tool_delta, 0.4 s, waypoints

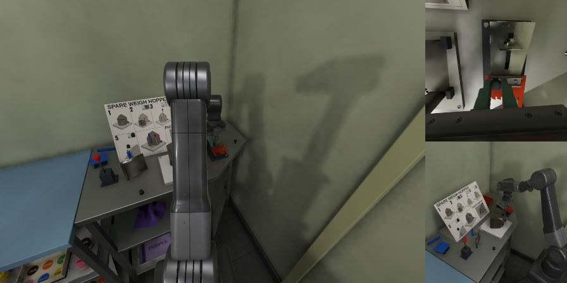R 6 522 698, 0 100 0, 87 0 50, 17. Base. Camera 601, 0 59 81, 100 0 0

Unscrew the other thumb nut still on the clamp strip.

R500500500500500392494
